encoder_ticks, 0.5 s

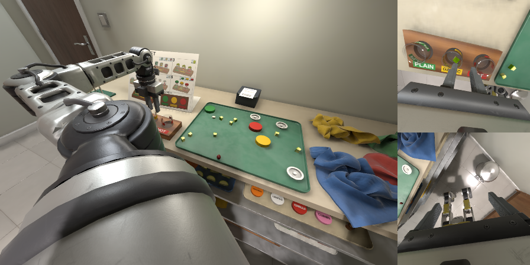R joints 133 40 -102 104 -55 98 -117, 372 -156 316, 0 0 -100, 0 -100 0, 110. L joints 95 122 -91 92 -92 92 7, 149 646 103, 0 0 -100, 60 -80 0, 30. Torso joints 378. Base. Head 63 42. Camera 78 74 438, 34 66 -67, 89 -46 0
3559,2508,887,3233,1424,3166,715,110,3124,3439,1007,3099,997,3098,2125,30,378,0,0,2048,2759,2522

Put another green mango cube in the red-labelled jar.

3557,2509,886,3237,1422,3163,716,110,3141,3352,952,3300,996,3077,2316,27,381,0,0,2048,2758,2522
